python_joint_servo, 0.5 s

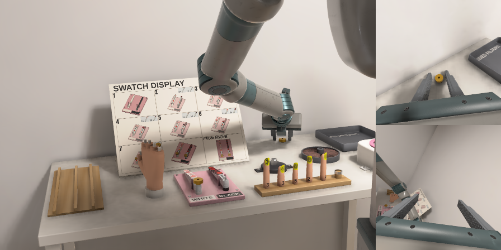R joints 37 26 -4 130 -94 70 -33, 546 -81 562, 35 94 -7, 87 -29 40, 128. L joints 53 20 -84 60 6 -34 -105, 847 143 20, 78 -10 -62, -13 -99 0, 42. Torso joints 842. Camera -738 311 498, 96 11 -26, 10 -99 -4
right.servo_j([0.638, 0.448, -0.070, 2.274, -1.643, 1.224, -0.569])
right.gripper.move(0.128)
left.servo_j([0.923, 0.350, -1.469, 1.039, 0.110, -0.595, -1.829])
left.gripper.move(0.042)
torso.move(0.842)

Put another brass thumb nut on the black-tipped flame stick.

left.servo_j([0.925, 0.355, -1.470, 1.051, 0.115, -0.603, -1.831])
left.gripper.move(0.000)
